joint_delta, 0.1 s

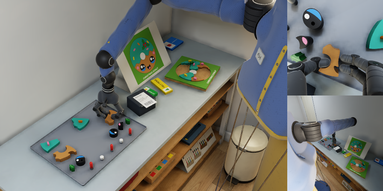R joints 85 54 -115 97 -60 -9 159, 717 -430 24, 3 -1 -100, 89 -45 3, 26, tips 0 -25 159, 15 23 160, -15 23 160. Torso joints 858. Camera 851 950 1276, -18 -76 -63, -98 22 1

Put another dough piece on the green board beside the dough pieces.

R500501500501501499500498t500503500i500498500m500498500
